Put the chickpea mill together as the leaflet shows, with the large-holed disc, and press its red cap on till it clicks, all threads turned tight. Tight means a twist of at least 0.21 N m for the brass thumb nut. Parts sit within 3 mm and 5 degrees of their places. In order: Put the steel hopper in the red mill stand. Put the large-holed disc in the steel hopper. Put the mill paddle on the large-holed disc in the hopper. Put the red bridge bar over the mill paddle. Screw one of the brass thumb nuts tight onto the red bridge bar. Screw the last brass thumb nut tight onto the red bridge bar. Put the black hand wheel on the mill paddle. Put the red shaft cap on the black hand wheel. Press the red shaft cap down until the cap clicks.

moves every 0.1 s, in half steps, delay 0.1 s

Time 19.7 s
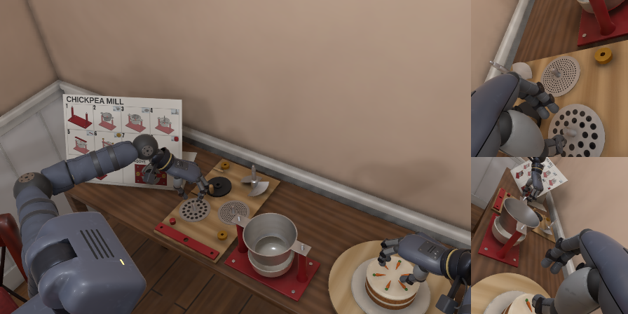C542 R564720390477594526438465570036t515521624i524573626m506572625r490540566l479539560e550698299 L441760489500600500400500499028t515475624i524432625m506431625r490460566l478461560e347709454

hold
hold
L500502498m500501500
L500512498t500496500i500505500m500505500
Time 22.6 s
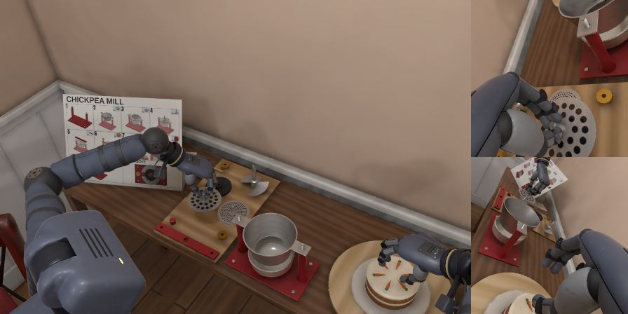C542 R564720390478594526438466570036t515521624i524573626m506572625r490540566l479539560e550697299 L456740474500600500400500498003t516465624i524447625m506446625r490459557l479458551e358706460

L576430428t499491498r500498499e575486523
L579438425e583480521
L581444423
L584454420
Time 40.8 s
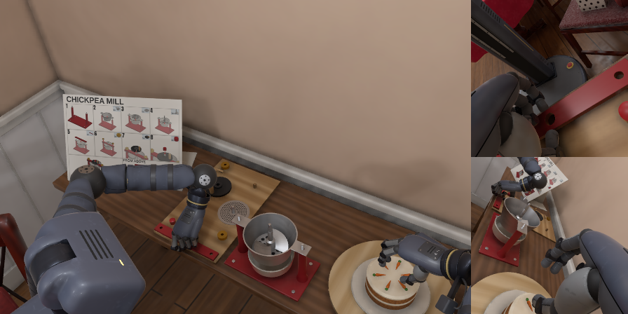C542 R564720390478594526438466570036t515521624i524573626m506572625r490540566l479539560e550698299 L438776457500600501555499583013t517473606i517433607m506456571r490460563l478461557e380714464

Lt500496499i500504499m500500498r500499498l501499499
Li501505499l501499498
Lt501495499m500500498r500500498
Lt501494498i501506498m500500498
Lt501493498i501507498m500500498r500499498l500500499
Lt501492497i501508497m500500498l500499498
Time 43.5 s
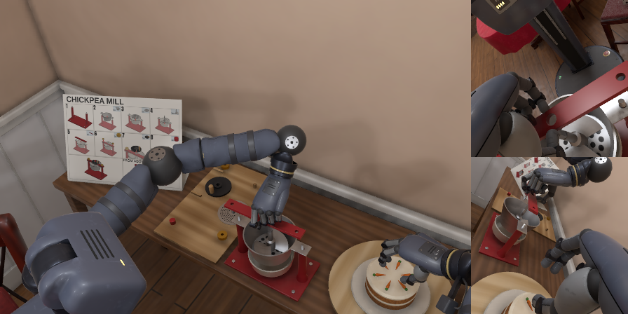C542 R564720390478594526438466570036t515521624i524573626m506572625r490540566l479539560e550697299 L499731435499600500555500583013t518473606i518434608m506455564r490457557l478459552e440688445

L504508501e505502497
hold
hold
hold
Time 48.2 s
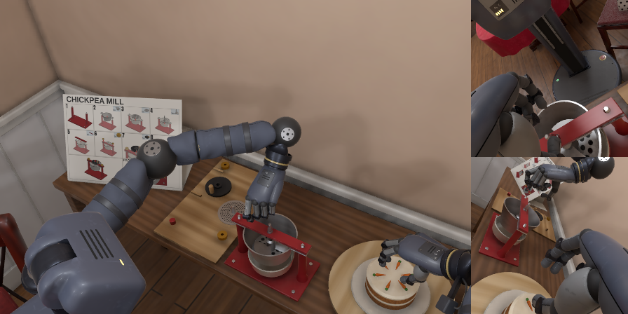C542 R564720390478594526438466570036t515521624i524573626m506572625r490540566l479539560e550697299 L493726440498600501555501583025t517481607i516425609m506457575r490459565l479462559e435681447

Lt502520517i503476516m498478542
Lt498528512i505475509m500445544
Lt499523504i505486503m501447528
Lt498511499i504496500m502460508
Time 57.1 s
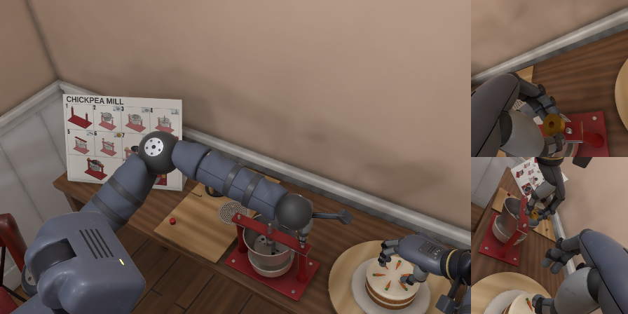C542 R564720390478594526438466570036t515521624i524573626m506572625r490540566l479539560e550697299 L518728423500600500484500401021t515473624i524437625m506436625r490457556l478458550e442664432

L500500500
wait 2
L500502498
L500504498t503480494
L500508500
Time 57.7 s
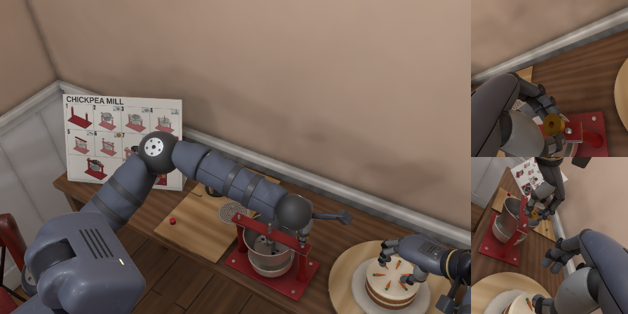C542 R564720390478594526438466570036t515521624i524573626m506572625r490540566l479539560e550697299 L518728423500600500484500401021t515473624i524437625m506436625r490457556l478458550e443664432

L500510500
L500510500
L498510500
L498510500
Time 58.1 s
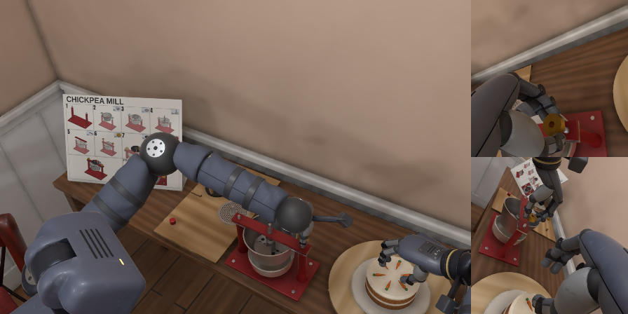C542 R564720390478594526438466570036t515521624i524573626m506572625r490540566l479539560e550697299 L518730423500600500484500401021t516473624i524437625m506436625r490457556l478458550e443665432

L500510500
L500510500
L500510500
L500510500t502483495i498509498m500508497
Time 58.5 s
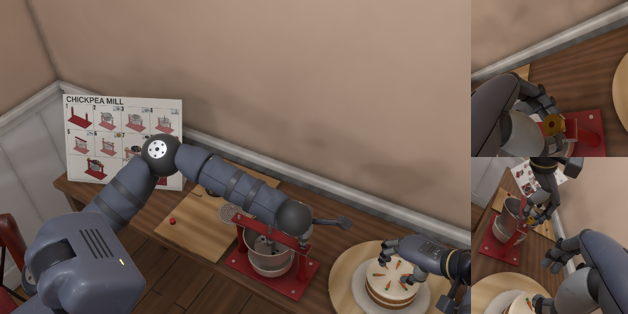C542 R564720390478594526438466570036t515521624i524573626m506572625r490540566l479539560e550697299 L518733423500600500484500401021t516473624i524437625m506436625r490457556l478458550e443666432

L500510500t502486496i498507498m500507498
L498510500
L498510500
L500510500
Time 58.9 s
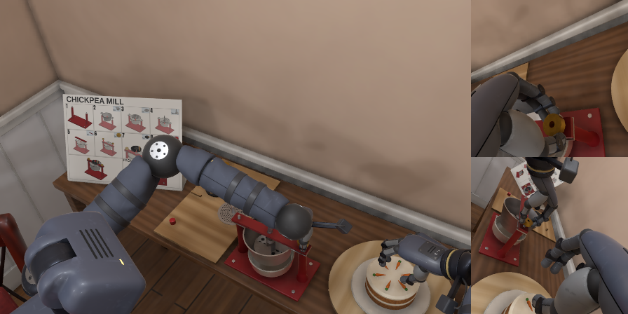C542 R564720390478594526438466570036t515521624i524573626m506572625r490540566l479539560e550697299 L518735423500600500484500401022t517473624i523436625m506436626r490457556l478458550e444668433

L500508500
Lt501485496
Lt501483495i499509497m500508496
Lt501481494i499510497m500509496
Lt501480494
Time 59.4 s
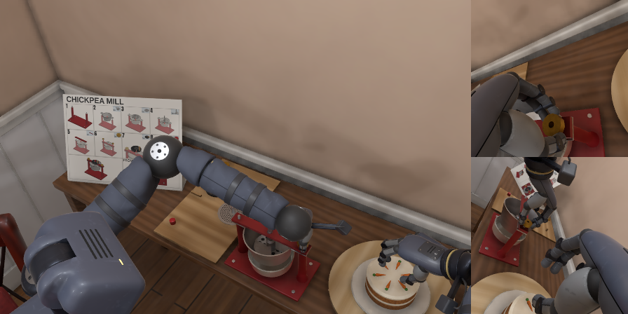C542 R564720390478594526438466570036t515521624i524573626m506572625r490540566l479539560e550697299 L518736423500600500484500401021t517473624i523437625m506437625r490457556l478458550e444668433

L500504500500514500500
L500504500500540500500e474490522
L500504500500568500500
L500504500500590500500
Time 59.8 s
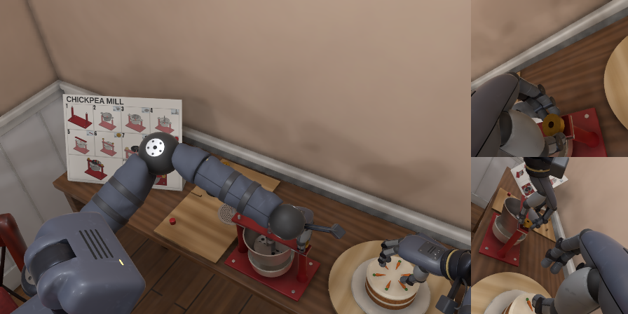C542 R564720389478594526438466570036t515521624i524573626m506572625r490540566l479539560e550697299 L518736423500600500458500409021t516473624i524437625m507436625r490457556l478458550e439667437

L500504500498602500500e432514565
L500504500498606501500
L500504500500602500500
L500504500500594500500e452536544
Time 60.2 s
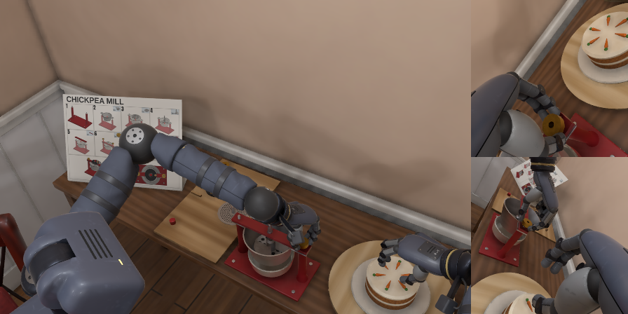C542 R564720390478594526438466570036t515521624i524573626m506572625r490540566l479539560e550697299 L518736423499600500407499462021t517473624i524437625m507437625r490457556l478458550e425672450

L500504500500586500500
L500504500498582500500
L500504500498580500500
L500504502498580500500
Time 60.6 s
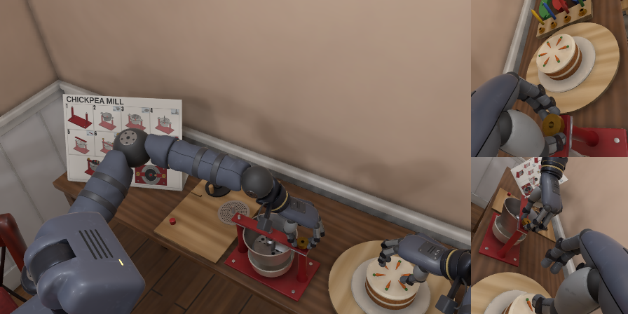C542 R564720390478594526438466570036t515521624i524573626m506572625r490540566l479539560e550697299 L518736423499600500403499522021t517473624i524437625m507437625r490457556l478458550e420681456

L500504502500584500500t500480494
L501504502500588500500
L501504502498594500500
L501504502498600500500
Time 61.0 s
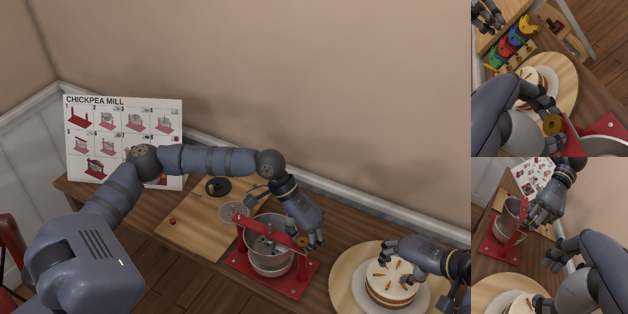C542 R564720389478594526438466570036t515521624i524573626m506572625r490540566l479539560e550697299 L518736423499600500435499576021t517473624i524437625m507437625r490457556l478458550e428694454

L501504502500604500500
L502504500500602500500e591500424
L500504500498568500500
hold
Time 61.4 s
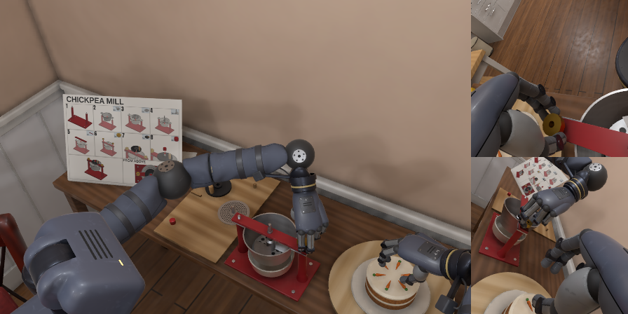C542 R564720389478594526438466570036t515521624i524573626m506572625r490540566l479539560e550697299 L518736423500600500495500600021t517473624i524437625m507437625r490457556l478458550e444696442

L500504500500506500500t498480494
hold
L502504500t499484496i499507498m499507498
Lt500494499i500503499m500503499
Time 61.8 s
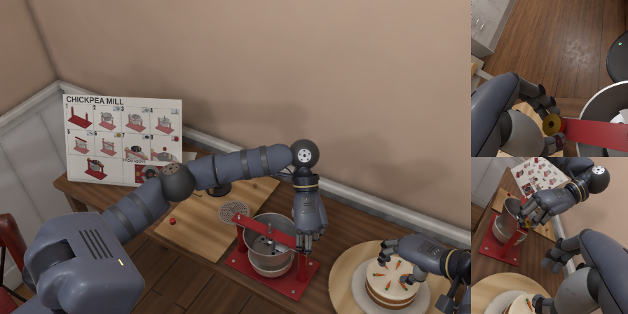C542 R564720390478594526438466570036t515521624i524573626m506572625r490540566l479539560e550697299 L518736423500600500498500600021t516473624i524437625m507436625r490457556l478458550e445696441

L504502499t501501500i500499500m500499500
L510502494496494501500t501502500i500498500m500498500
L517502488492488500500t500503500i499497500m500497500
L520502476494482499500t499503500i500496500m500496500
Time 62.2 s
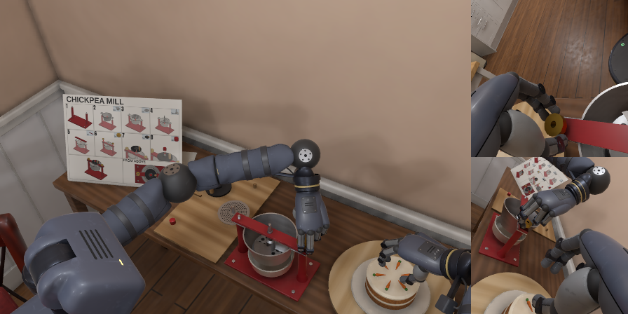C542 R564720390478594526438466570036t515521624i524573626m506572625r490540566l479539560e550697299 L520736422500600497493503600029t518478625i524435625m506434625r490457556l478458550e445697441

L520500468498476500500
L513498464498474500500t500498499m500498500
L505498462498474500500t501493499i500499500
L494500466500474500500t504489499
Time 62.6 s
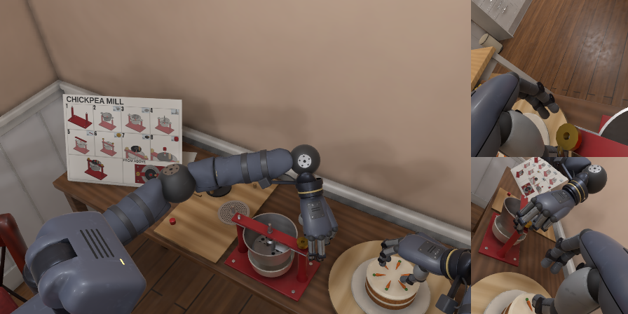C542 R564720390477594526438466570036t515521624i524573626m506572625r490540566l479539560e550697299 L524736416501600496475504597042t510488624i524432625m507431625r490457556l478458550e443698443

L484498473500474500500t509486499e461494533
L474498487500474500500t513487499
L471500507500472500500t512495500
L476500523498472500500t508501500
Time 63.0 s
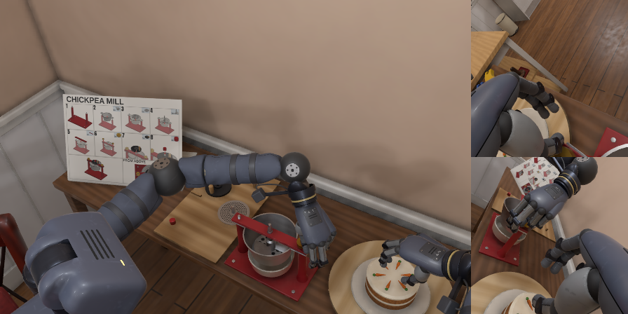C542 R564720389478594526438466570036t515521624i524573626m506572625r490540566l479539560e550697298 L520736413501600497458503591025t519471623i524431625m507431625r490457556l478458550e435697449

L485500533498472500500t503504501
L497502536500474500500t500506501
L506500533500474500500t498506501
L516500527500474500500t495506501
